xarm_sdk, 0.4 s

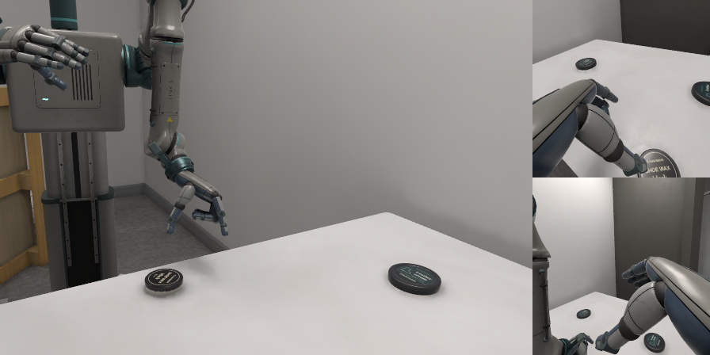R 420 16 428, -3 83 -56, 79 37 50, 93, tips 15 -10 122, 21 103 119, 4 105 123, -13 105 119, -28 101 98. L 466 239 114, 49 -24 -83, -44 -90 0, 65, tips 15 10 122, 16 -103 118, 6 -36 86, -9 -31 78, -18 -33 69. Camera 1262 39 465, -88 38 -27, 39 92 5
right.set_servo_cartesian([419.7, 16.3, 428.3, 138.4, -41.4, 145.5])
right.set_gripper_position(850)
right.move_thumb(14.8, -9.7, 122.0)
right.move_index(21.3, 103.4, 119.1)
right.move_middle(3.9, 105.1, 122.9)
right.move_ring(-12.6, 105.4, 119.5)
right.move_little(-28.4, 101.5, 98.4)
left.set_servo_cartesian([466.4, 238.5, 113.9, -179.9, -33.4, -26.4])
left.set_gripper_position(591)
left.move_thumb(15.4, 9.9, 122.2)
left.move_index(15.8, -103.4, 118.3)
left.move_middle(5.8, -36.3, 86.2)
left.move_ring(-8.6, -31.3, 77.6)
left.move_little(-18.3, -32.5, 69.2)

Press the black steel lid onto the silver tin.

right.set_servo_cartesian([419.9, 16.2, 428.1, 138.4, -41.4, 145.4])
left.set_servo_cartesian([459.4, 279.0, 124.8, -179.6, -32.8, -25.9])
left.move_thumb(15.3, 9.8, 122.1)
left.move_index(15.9, -104.0, 118.2)
left.move_middle(5.8, -36.4, 86.4)
left.move_ring(-8.7, -31.3, 77.5)
left.move_little(-18.3, -32.8, 70.8)
